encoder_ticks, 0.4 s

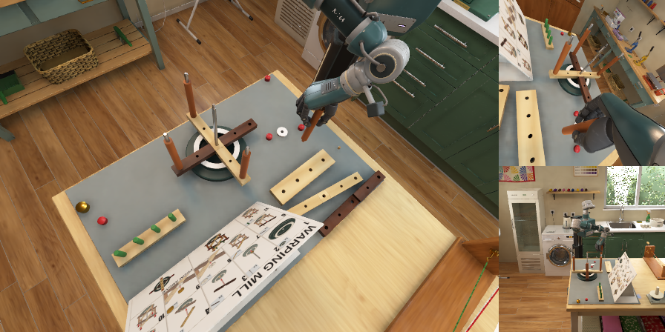R joints 124 42 -124 105 95 -100 145, 507 -229 196, 0 13 -99, -3 -99 -13, 12, tips 16 31 124, 22 58 125, 4 59 124, -13 73 122, -28 75 109. Torso joints 719. Base. Camera 909 -408 726, -42 3 -91, -10 99 9
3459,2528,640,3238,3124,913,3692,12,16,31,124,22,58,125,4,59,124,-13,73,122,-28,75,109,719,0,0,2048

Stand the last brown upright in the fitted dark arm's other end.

3547,2697,597,3274,3060,865,3573,0,15,42,121,21,54,123,5,52,122,-13,73,122,-28,75,109,719,0,0,2048
